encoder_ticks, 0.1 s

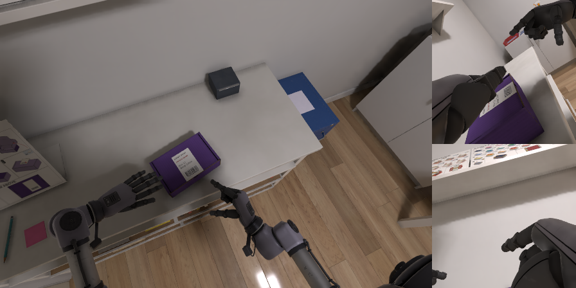R joints -36 0 109 145 -30 -99, 336 -76 956, 68 67 -31, 68 -40 62, 71, tips 15 -12 123, 26 104 125, 5 43 74, -11 40 66, -27 38 60. L joints 5 10 102 65 -88 -69, 438 151 921, 7 -33 -94, -19 92 -34, 28, tips 56 -104 75, 30 -140 101, 5 -153 102, -20 -145 97, -44 -122 85. Torso joints 651. Base. Camera 215 -26 1662, 38 -18 -91, -42 -91 0
1639,2051,3283,3695,1708,920,71,15,-12,123,26,104,125,5,43,74,-11,40,66,-27,38,60,2105,2166,3206,2791,1047,1263,28,56,-104,75,30,-140,101,5,-153,102,-20,-145,97,-44,-122,85,651,0,0,2048

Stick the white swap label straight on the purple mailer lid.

1639,2050,3282,3697,1708,917,71,15,-12,123,26,104,125,5,43,74,-12,40,66,-27,37,60,2089,2267,3228,2890,1068,1281,27,55,-104,74,30,-141,99,5,-153,102,-20,-144,98,-44,-121,86,651,0,0,2048
